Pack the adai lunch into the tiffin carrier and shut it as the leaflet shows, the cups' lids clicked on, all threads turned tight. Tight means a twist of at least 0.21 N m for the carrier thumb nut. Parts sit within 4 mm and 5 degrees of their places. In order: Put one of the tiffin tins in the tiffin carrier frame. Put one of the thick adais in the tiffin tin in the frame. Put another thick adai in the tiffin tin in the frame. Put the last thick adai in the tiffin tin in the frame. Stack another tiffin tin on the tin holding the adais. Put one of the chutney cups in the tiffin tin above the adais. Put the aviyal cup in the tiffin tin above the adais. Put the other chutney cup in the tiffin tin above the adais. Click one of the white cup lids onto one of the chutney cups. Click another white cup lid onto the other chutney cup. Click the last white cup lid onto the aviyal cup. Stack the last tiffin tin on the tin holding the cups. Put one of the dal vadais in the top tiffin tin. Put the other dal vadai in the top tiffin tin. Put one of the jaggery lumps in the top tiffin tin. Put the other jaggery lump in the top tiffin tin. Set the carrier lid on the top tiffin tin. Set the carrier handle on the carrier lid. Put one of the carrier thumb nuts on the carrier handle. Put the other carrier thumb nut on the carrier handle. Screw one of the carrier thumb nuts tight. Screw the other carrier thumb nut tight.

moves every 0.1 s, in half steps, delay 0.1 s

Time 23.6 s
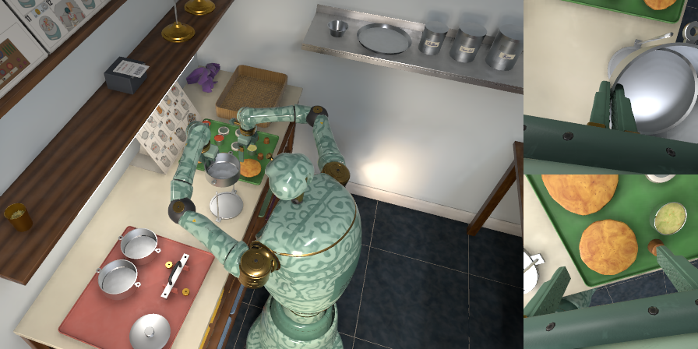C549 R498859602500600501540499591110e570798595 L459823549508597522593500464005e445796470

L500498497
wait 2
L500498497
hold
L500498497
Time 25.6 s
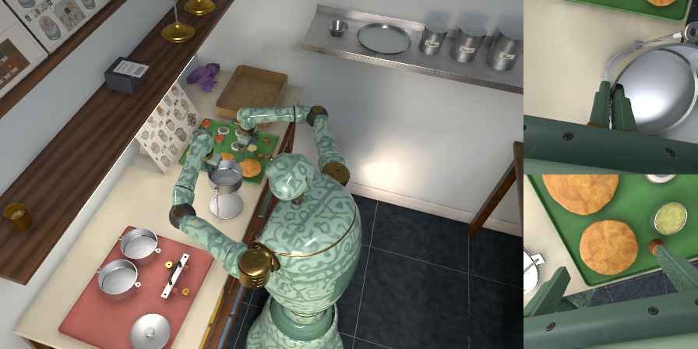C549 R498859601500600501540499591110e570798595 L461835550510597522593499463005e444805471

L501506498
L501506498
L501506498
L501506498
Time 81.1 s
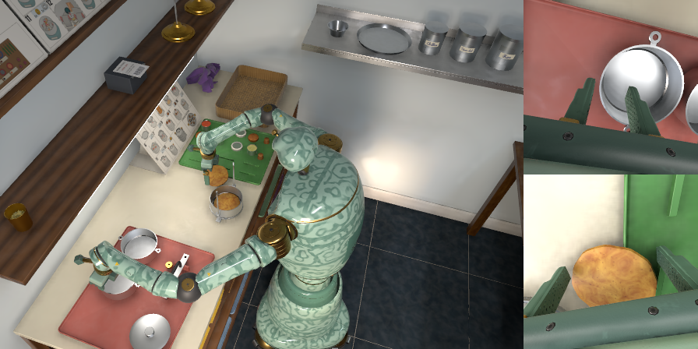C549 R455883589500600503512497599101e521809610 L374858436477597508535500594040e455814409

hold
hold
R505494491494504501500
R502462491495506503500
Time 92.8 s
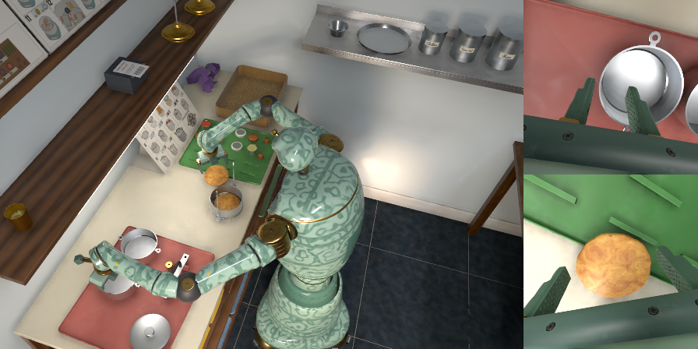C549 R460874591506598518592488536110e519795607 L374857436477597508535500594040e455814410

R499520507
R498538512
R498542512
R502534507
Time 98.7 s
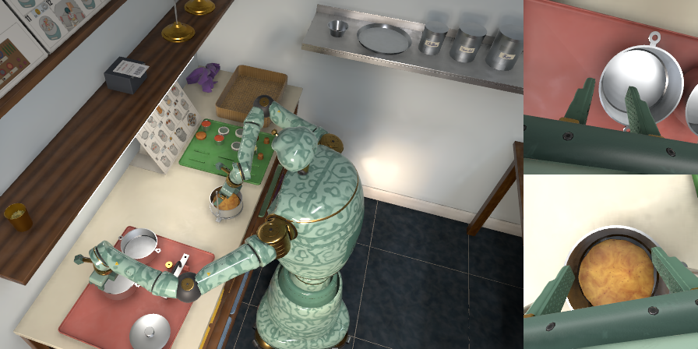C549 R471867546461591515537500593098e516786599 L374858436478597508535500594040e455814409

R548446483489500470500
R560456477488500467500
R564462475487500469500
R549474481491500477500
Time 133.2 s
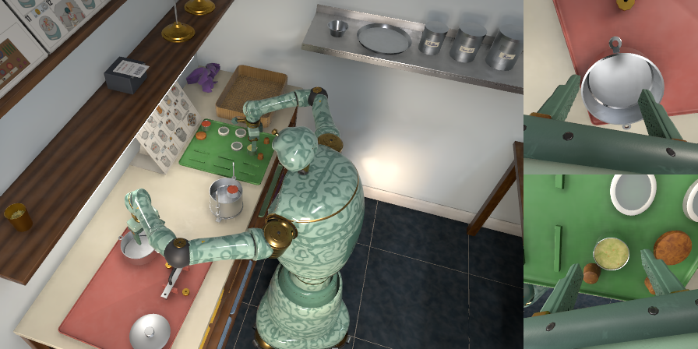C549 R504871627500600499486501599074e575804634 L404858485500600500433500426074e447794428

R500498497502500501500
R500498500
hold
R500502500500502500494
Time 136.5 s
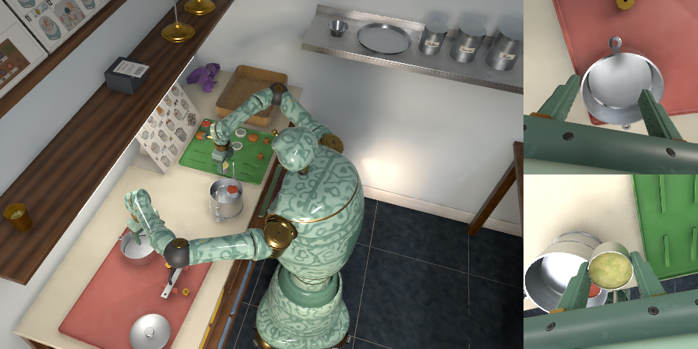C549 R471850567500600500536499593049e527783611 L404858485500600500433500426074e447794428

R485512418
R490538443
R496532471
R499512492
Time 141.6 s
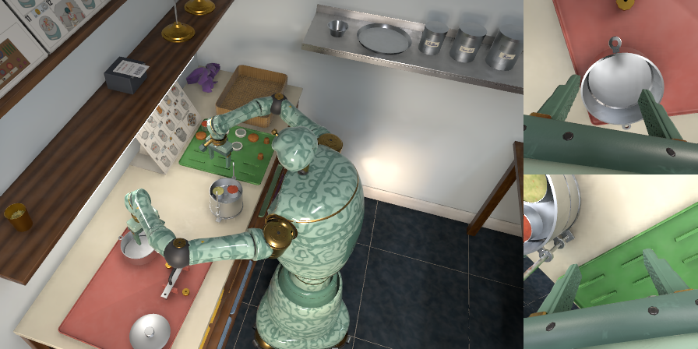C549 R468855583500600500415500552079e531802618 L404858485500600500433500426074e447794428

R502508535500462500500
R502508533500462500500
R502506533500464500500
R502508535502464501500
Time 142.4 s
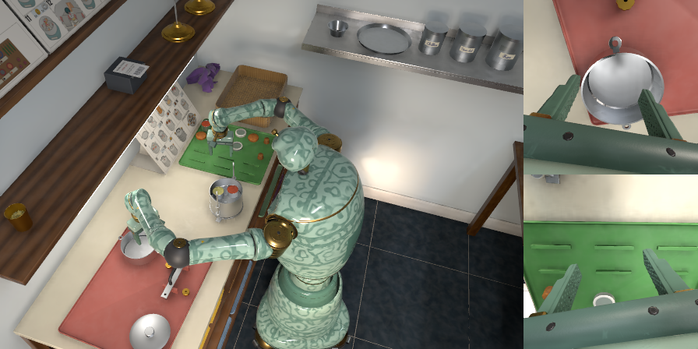C549 R468858596500600500400500505079e535809622 L404858485500600500433500426074e447794428

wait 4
R501498498
hold
R501498498
hold
R501498498
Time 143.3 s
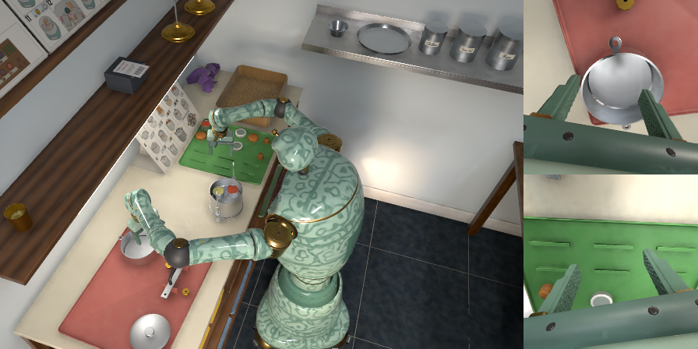C549 R468858596500600500400500504079e536810622 L404858485500600500433500426074e447794428

hold
B501497496
B504488483
B508476466
B511464451
B513456440
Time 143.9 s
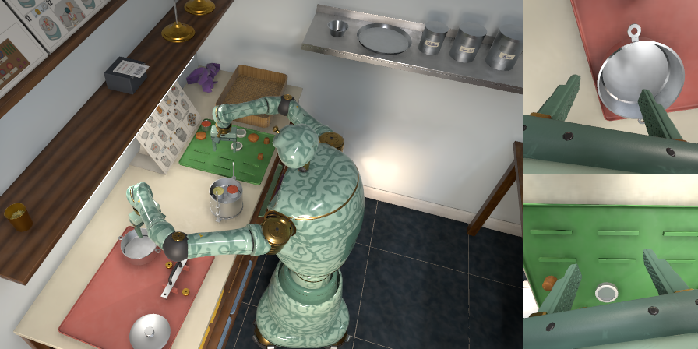C549 R474858606500600500400500509079e543809629 L405858498500600501429501429074e445794439

B513452433
B513452433
B513455438
B511463449
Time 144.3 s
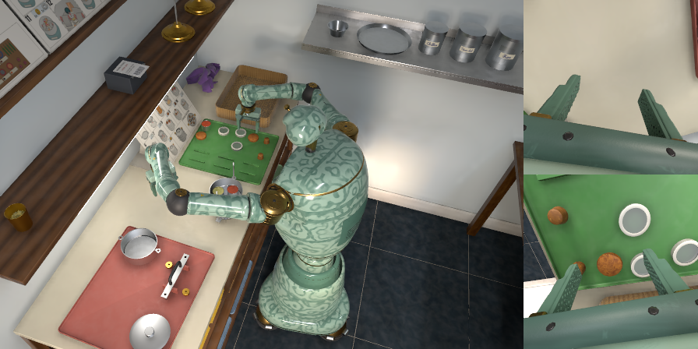C549 R502858642500600500404500527079e574809651 L414858549500600500417500444074e443794483

B508474464
B505487482
B503494492
B504494490
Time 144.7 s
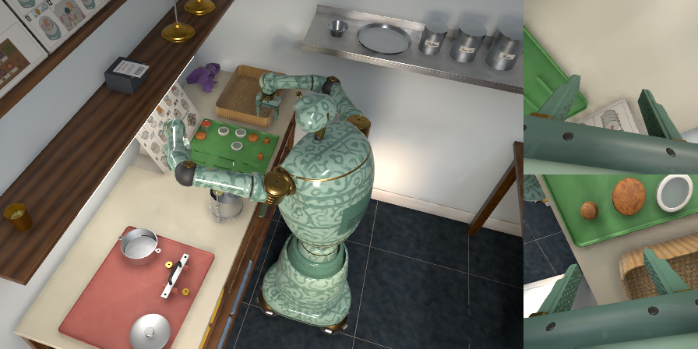C549 R522858661500600499407500538079e594810662 L424858578500600500412500453074e445794510

B508490483
B512485475
B515481468
B517478463
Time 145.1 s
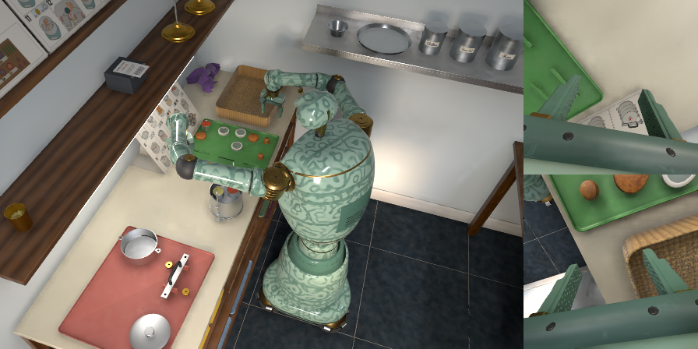C549 R531858670500600500410500543079e605809668 L428858594500600500409500458074e446794527

B518475458
B519474455
B520473454
B520473456
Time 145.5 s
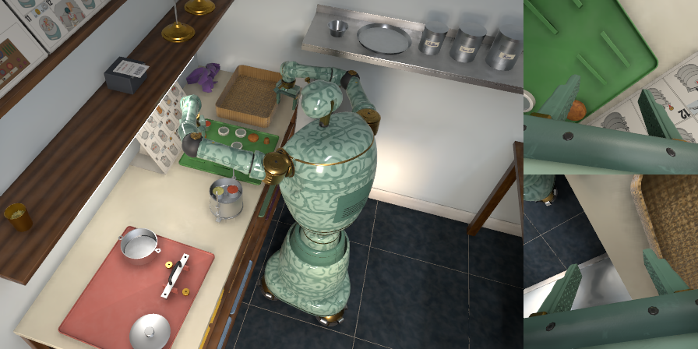C549 R549858686500600500415500553079e620809675 L439858621500600500405500468074e448794550

B519475458
B517477461
B515480467
R500498497 B513484474
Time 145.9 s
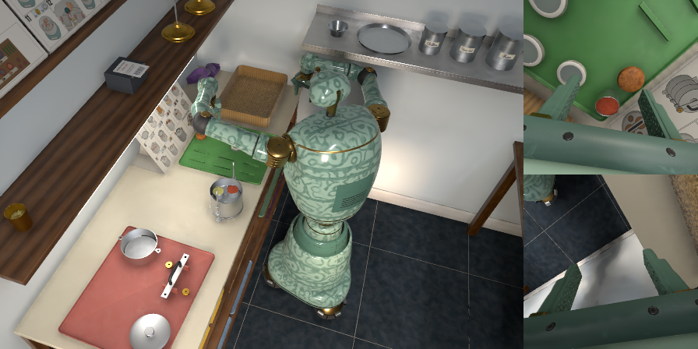C549 R572858702500600500422500563079e642809682 L455858651500600500402500481074e455794579

B509489480
B505494488
hold
hold
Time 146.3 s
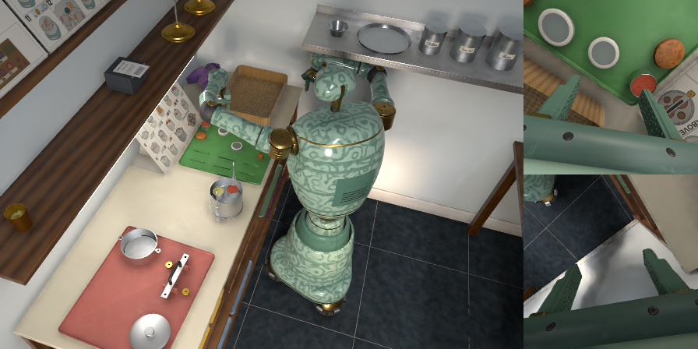C549 R584858709500600500426500568079e652810685 L464858666500600500401500487074e460794594

hold
hold
hold
hold
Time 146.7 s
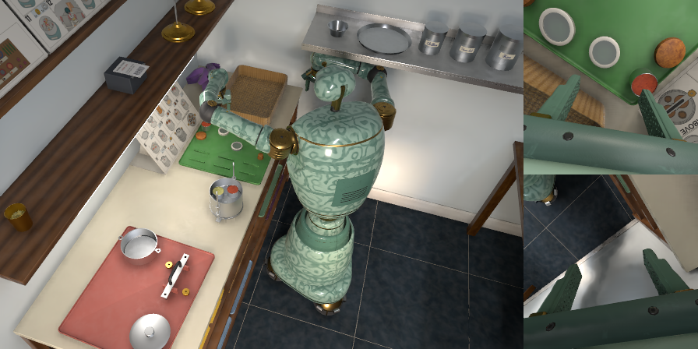C549 R584858709500600500426500568079e652810685 L464858665500600500401500487074e460794594

L474516500
L449532502
L431544503
L425546503
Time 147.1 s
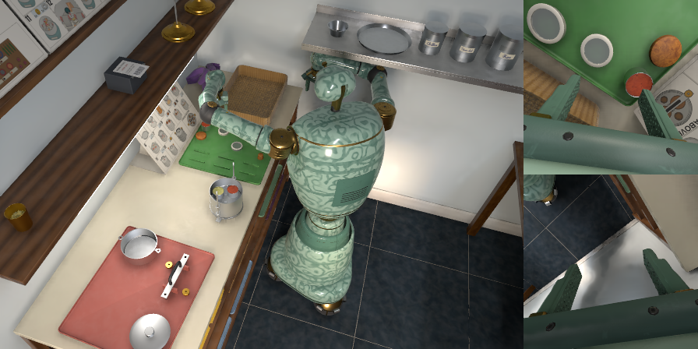C549 R584858709500600500426500568079e652809685 L458861666501600500401501487074e459796594

L431544503
L445534501
L467520502
hold
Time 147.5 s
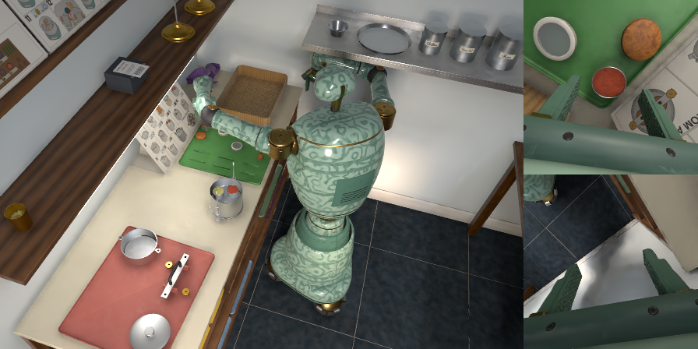C549 R584858709500600500426500568079e652809685 L444871666501600500401501486074e460803597

hold
hold
L512514502500500503494
L522532505
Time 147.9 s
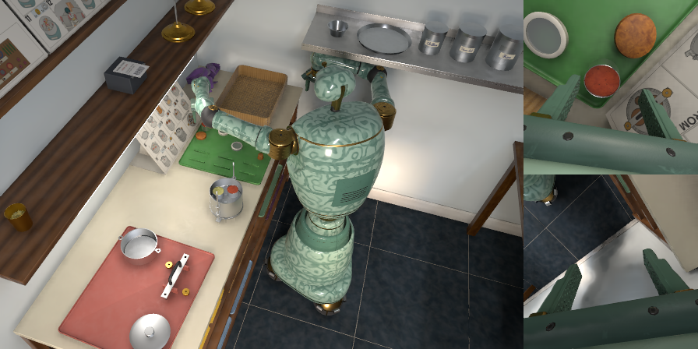C549 R584858709500600500426500568079e652809685 L443872667500600500401500486074e460804598

L517540504
L506536502
L500526500
L501514498
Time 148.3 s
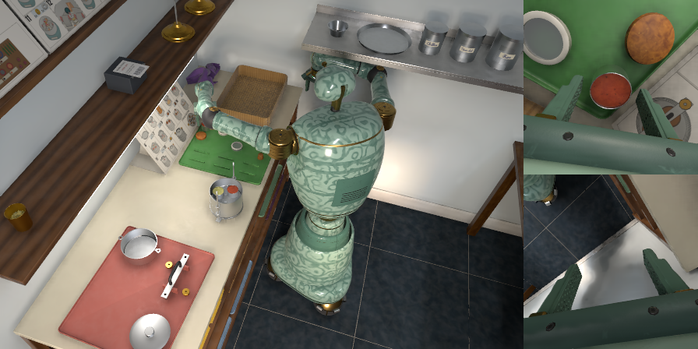C549 R584858709500600500426500568079e652810685 L446879667499600500401499486068e461807599

hold
hold
hold
L500498500500500500476
hold
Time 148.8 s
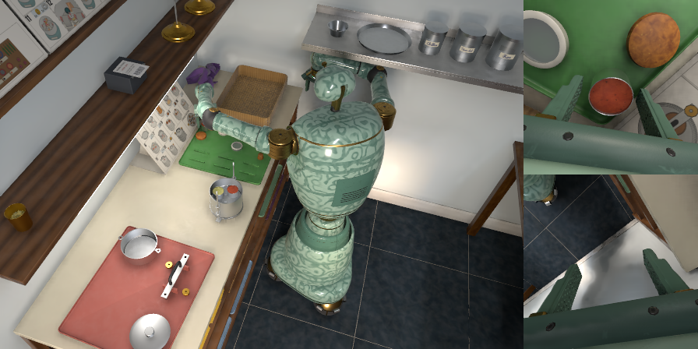C549 R584858709500600500426500568079e652809685 L446881667499600500401499486068e461808599

hold
hold
L503484497500504500500
L504456495500510500495
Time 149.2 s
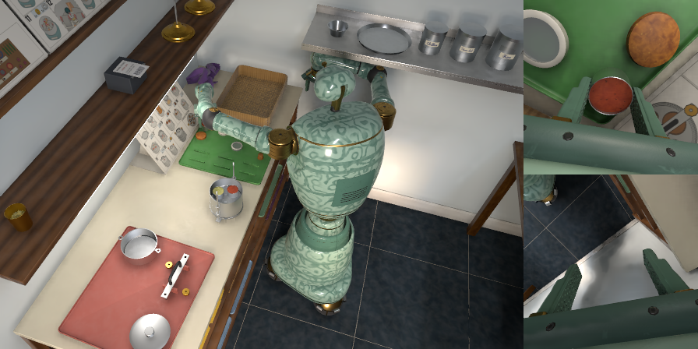C549 R584858709500600500426500568079e652809685 L446881668499600500401499486049e461808599

L507438488500520500500e490468484
L515436479498530499500e489462470
L520444470498534499500
L525448463498536499500
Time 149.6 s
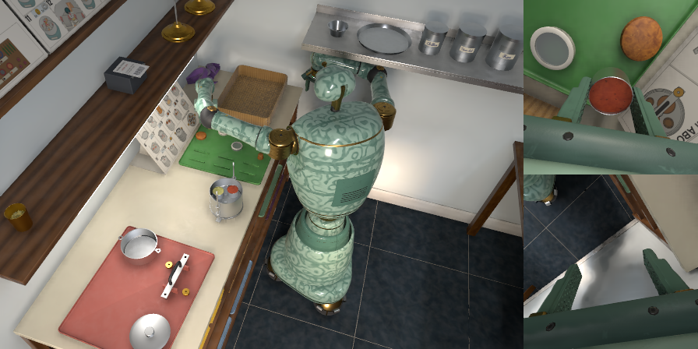C549 R584858709500600500426500568079e652809685 L448869664499600500400499504049e458801592

L527450460498536499500
L527450460498536499500
L527450460498536499500
L529450459498536499500
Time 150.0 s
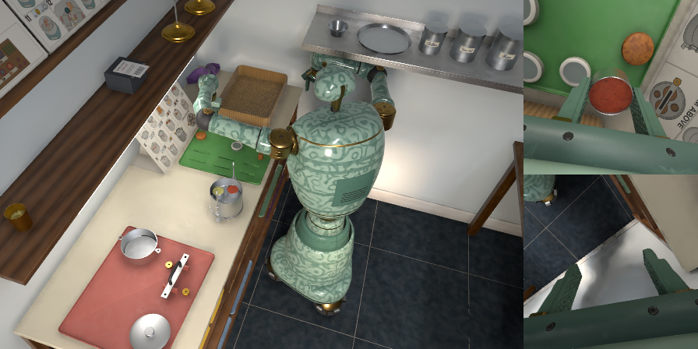C549 R584858709500600500426500568079e652810685 L453859656499600500404499530049e455797583

L529452459498536499500
L529452462498536499500
L528452463498536499500
L526454462498536499500
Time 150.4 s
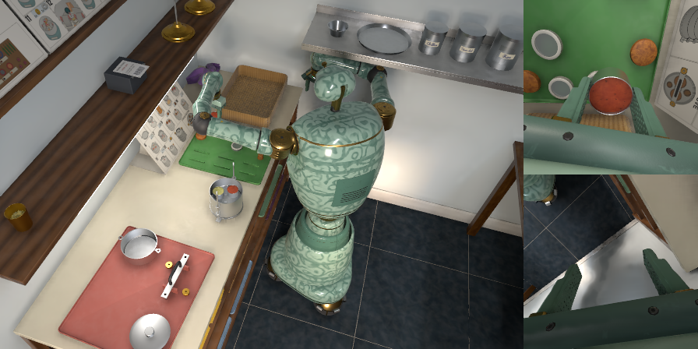C549 R584858709500600500426500568079e652810685 L458850649499600501414499551049e454795577

L521464471498526499500
L511482486498512499500
hold
hold
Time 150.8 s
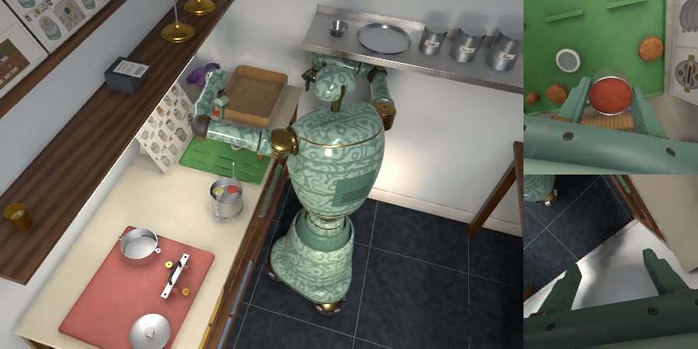C549 R584858709500600500426500568079e652810685 L463843643500600500425500566049e453793572

hold
B500499502
B500497510
L501498498 B499494521
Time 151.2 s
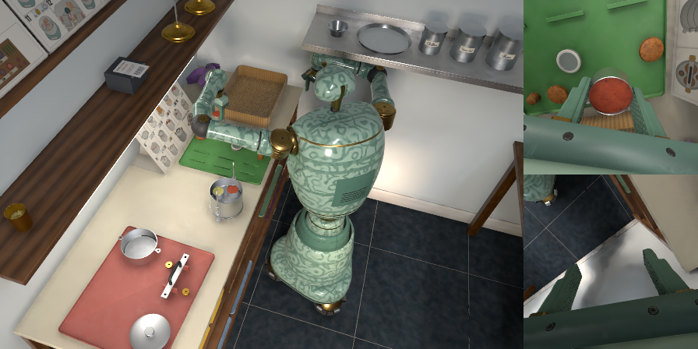C549 R584858709500600500426500567079e652809685 L462843643500600500425500566049e454793572

B498490532
B498487542
B498484551
B497481560
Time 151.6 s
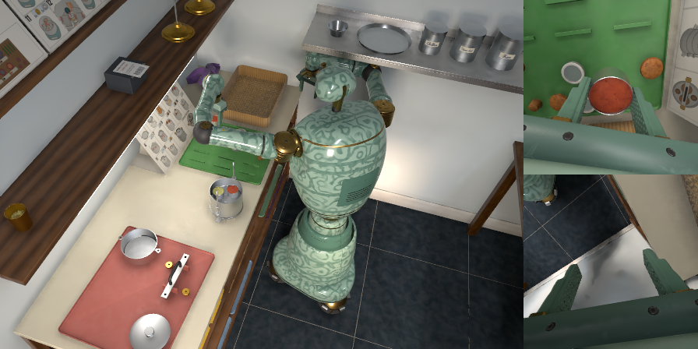C549 R573858708500600500419500559079e641809693 L459843630500600500418500557049e459793555

B497479567
B497477573
B497475578
B497475580
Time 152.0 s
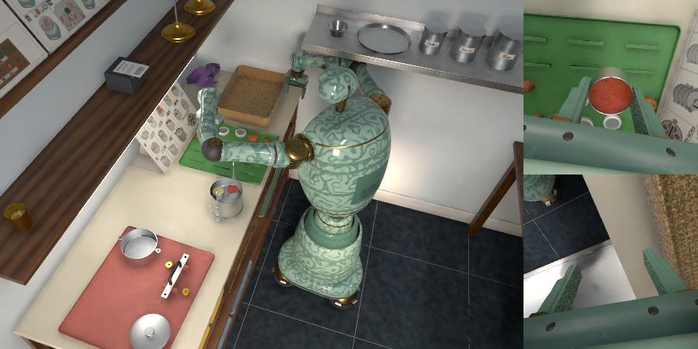C549 R553858703500600500409500542079e622809702 L457843604500600500408500540049e473793529

B497474582
B497475581
B497476579
B497477574
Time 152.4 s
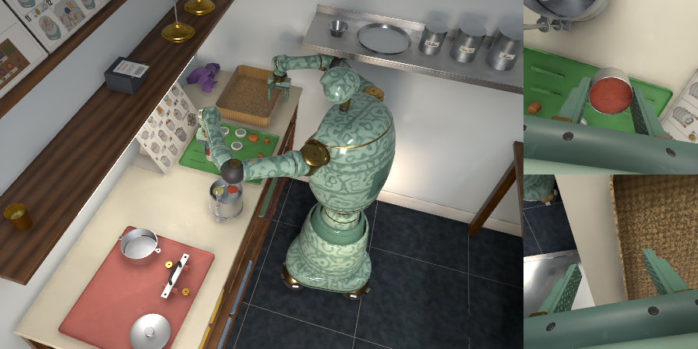C549 R531858692500600500402500519079e598809708 L462843573500600500401500517049e494793505

B497478570
B497480563
B498483555
B498486546
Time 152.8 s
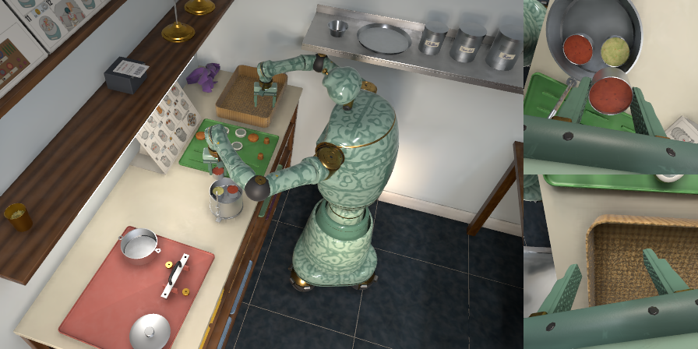C549 R515858680500600500400500499079e579809708 L471843549500600500400500497049e515793489

B498489535
B498492525
B499495514
hold
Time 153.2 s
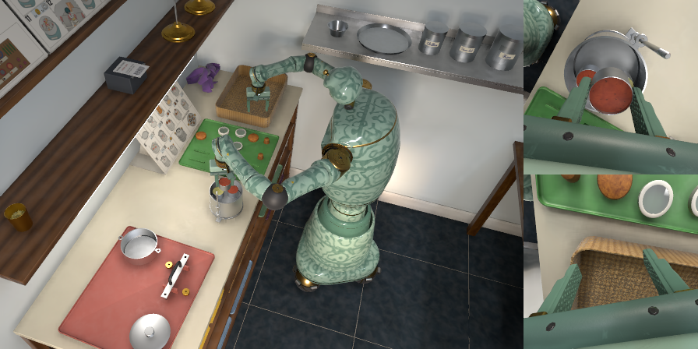C549 R509858673500600500400500490079e572809707 L477843539500600500401500488049e524793484

hold
hold
hold
L504518493
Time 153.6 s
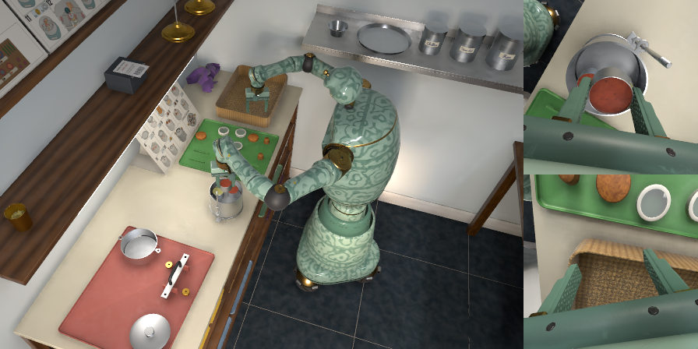C549 R509858672500600500401500489079e571809707 L477843538500600500401500487049e525793484

L504536485500498500500
L506544484500496500500
L506538487
L505520491
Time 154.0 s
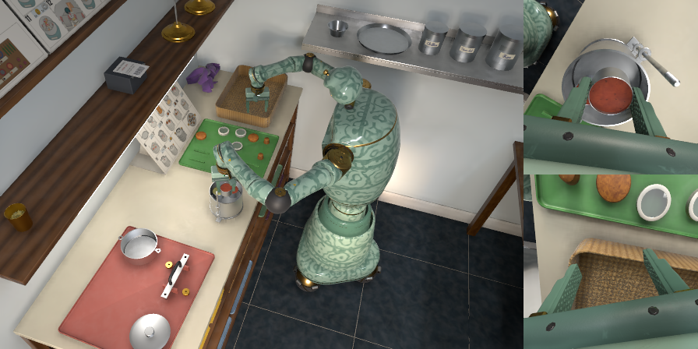C549 R509858672500600500401500490079e571810708 L477849536500600500401500486049e526796482

hold
L501500498
hold
L502502501
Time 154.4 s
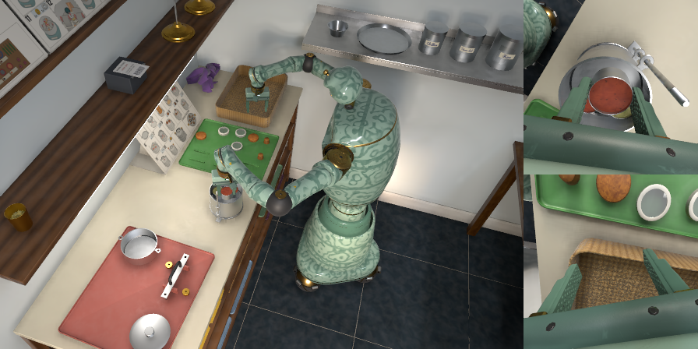C549 R509858672500600500401500490079e571809708 L478852535500600500401500486049e526798481

L500514503
L500532503
L500552503
L502562501
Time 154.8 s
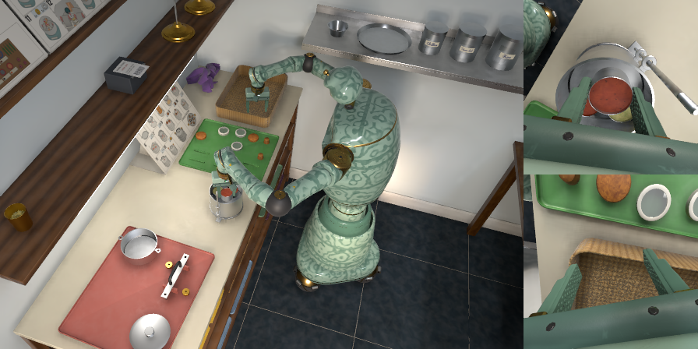C549 R509858672500600500401500490079e571809707 L478857535500600500401500485049e526800482

L503552500
L503534500
L501514498
hold
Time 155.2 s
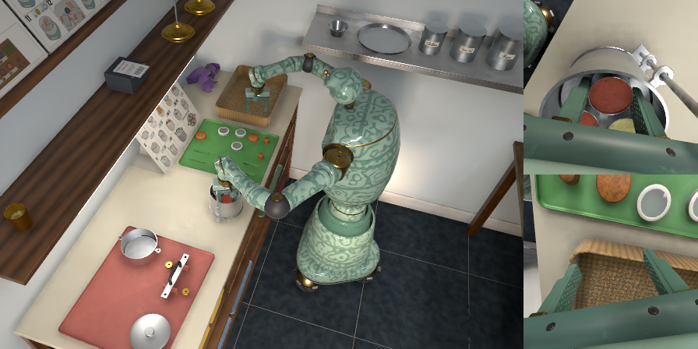C549 R509858672500600500401500490079e571809707 L478867536500600500401500485049e525803482

L501502498
hold
L501502498500500500510
L501502498500500500509
hold
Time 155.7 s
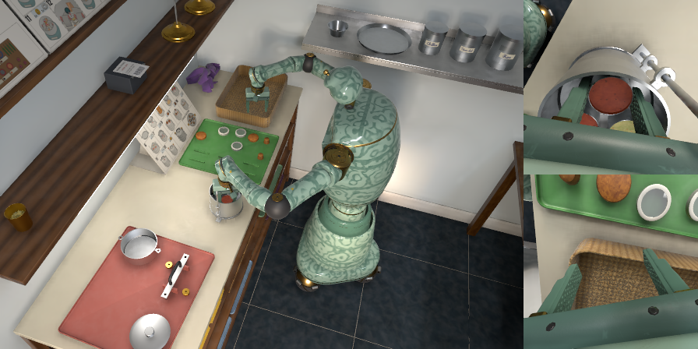C549 R509858673500600500401500490079e571810707 L478867535499600500401499485059e526803482

hold
L502492501
L502462501
L500428503
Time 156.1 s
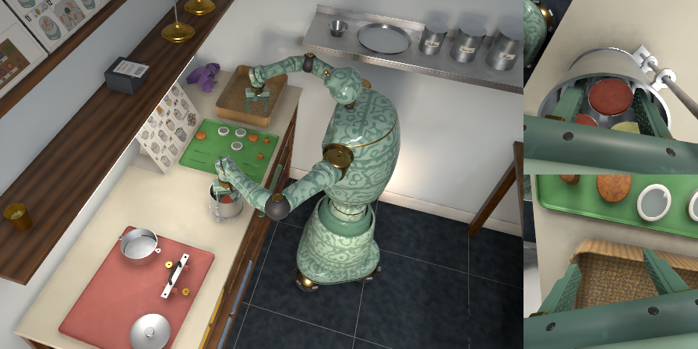C549 R509858672500600500401500490079e571809707 L478867535500600500401500485058e526803482

L502406517
L503406534500500500521
L505434563e473458540
L506470590
